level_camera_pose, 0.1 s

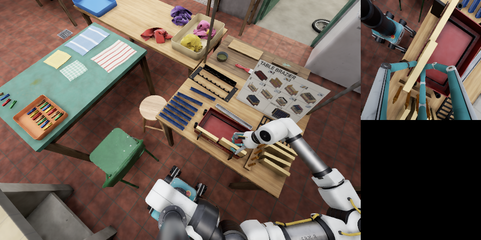R 299 842 215, -19 98 7, 56 5 82, 13, tips 0 -18 199, 4 9 196, -4 9 196. Base. Camera 971, -1 91 41, 100 1 0
R575710304481598507556505582013t500500500i500500500m500500500 B500500500

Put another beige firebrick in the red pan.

R574711304481598507556505582009t500525492i483484491m515484491
